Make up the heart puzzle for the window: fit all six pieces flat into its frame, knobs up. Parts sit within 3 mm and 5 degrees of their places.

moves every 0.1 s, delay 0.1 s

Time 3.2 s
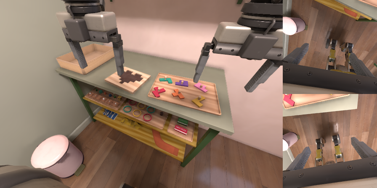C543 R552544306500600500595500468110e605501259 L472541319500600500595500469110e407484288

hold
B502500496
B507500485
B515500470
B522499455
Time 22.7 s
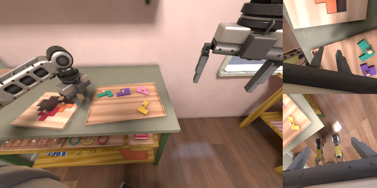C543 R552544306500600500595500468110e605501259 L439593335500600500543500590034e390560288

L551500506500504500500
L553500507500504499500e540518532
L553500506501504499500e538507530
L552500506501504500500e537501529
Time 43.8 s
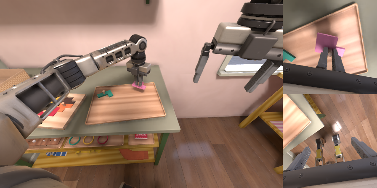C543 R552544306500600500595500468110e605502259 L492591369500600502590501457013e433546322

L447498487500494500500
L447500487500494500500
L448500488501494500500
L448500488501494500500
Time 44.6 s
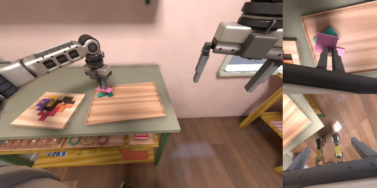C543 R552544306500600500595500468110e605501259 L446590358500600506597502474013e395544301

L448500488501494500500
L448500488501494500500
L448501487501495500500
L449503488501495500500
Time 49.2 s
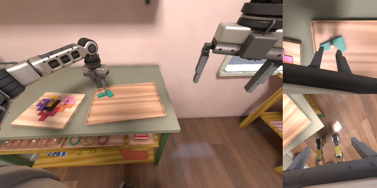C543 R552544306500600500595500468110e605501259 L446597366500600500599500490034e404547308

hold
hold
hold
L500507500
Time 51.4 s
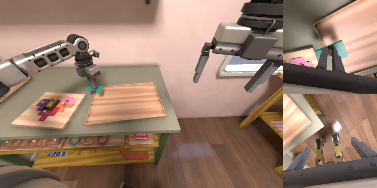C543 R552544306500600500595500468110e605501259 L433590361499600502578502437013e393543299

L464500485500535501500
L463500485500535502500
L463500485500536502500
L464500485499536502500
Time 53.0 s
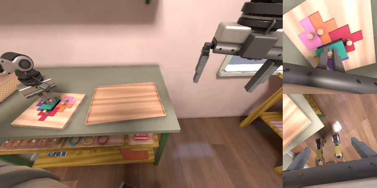C543 R552544306500600500595500468110e605501259 L388600343495600506434501425013e377530271

hold
L501502500
L501505500
L501505500500501500500
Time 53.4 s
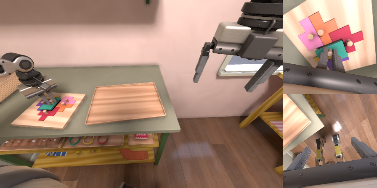C543 R552544306500600500595500468110e605501259 L389601343495600506434501425013e377530271

L500503500
L501501499
L501501498
L501502499498500498500
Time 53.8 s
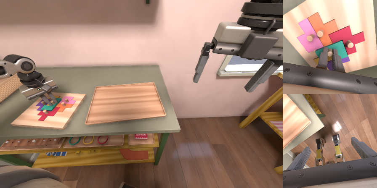C543 R552544306500600500595500468110e605501259 L389602342495600506433501426013e377530271

L500504500496500496500
L500505501496500496500
L499505501497500498500
L499504501
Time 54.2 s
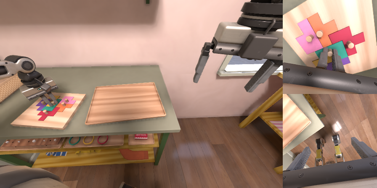C543 R552544306500600500595500468110e605501259 L389603343500600501433500426013e378531273

hold
L500501500
hold
L500501500500500500514
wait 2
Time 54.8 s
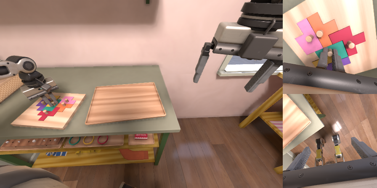C543 R552544306500600500595500468110e605501259 L389604343500600500433500426027e378531274

hold
L500498500
L500492500
L499483500
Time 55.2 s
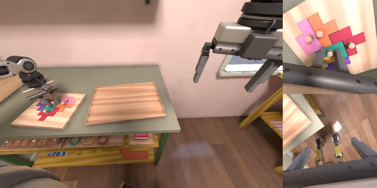C543 R552544306500600500595500468110e605501259 L389603343500600500433500426027e378531273

L499474499
L500467498500500500540
L499461493500500499540
L496459487500500500540
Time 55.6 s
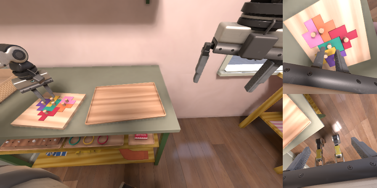C543 R552544306500600500595500468110e605501259 L388589341500600500433500426057e377529270

L493462480500500500540
L493468475499500500540
L493476475499500500531
L493484477e498494479
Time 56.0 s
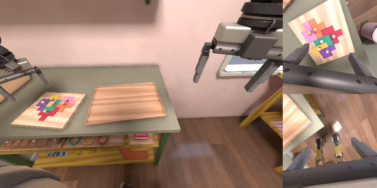C543 R552544306500600500595500468110e605501259 L385575332500600500433500426110e375525260

L494490483e498499482
L497494488e499499488
L499498494
hold
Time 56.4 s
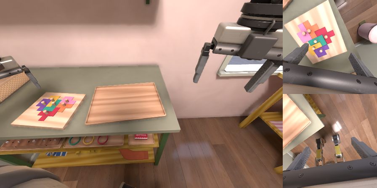C543 R552544306500600500595500468110e605501259 L384571326500600500433500426110e375524255

hold
hold
hold
hold
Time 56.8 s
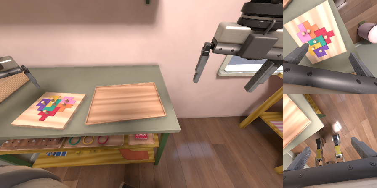C543 R552544306500600500595500468110e605501259 L384572326500600500433500426110e375524255

hold
hold
hold
hold
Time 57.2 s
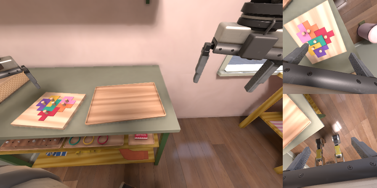C543 R552544306500600500595500468110e605501259 L384572326500600500433500426110e375524255

done
